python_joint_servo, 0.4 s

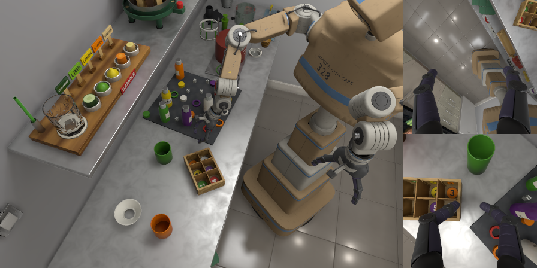R joints 88 21 -123 72 -47 -20 -114, 568 -275 142, 48 -13 -87, -23 -97 1, 39, tips 0 -28 146, 0 28 147. L joints 139 8 -145 62 -81 62 -146, 455 280 488, 0 0 -100, 0 -100 0, 126, tips 0 75 146, 0 -74 147. Torso joints 649. Base. Camera 970 359 1260, -31 -47 -83, -82 57 -1
right.servo_j([1.540, 0.358, -2.140, 1.254, -0.813, -0.345, -1.984])
right.gripper.move(0.039)
right.move_thumb(0.000, -0.028, 0.146)
right.move_index(0.000, 0.028, 0.147)
left.servo_j([2.432, 0.135, -2.536, 1.084, -1.409, 1.089, -2.547])
left.gripper.move(0.126)
left.move_thumb(0.000, 0.075, 0.146)
left.move_index(0.000, -0.074, 0.147)
torso.move(0.649)
base.move(0.000, 0.000, 0.000)

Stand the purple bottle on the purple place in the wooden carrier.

right.servo_j([1.624, 0.710, -2.153, 1.494, -0.743, -0.369, -2.178])
right.gripper.move(0.040)
right.move_thumb(0.000, -0.029, 0.146)
right.move_index(0.000, 0.028, 0.146)
left.servo_j([2.433, 0.129, -2.545, 1.078, -1.409, 1.098, -2.552])
torso.move(0.648)
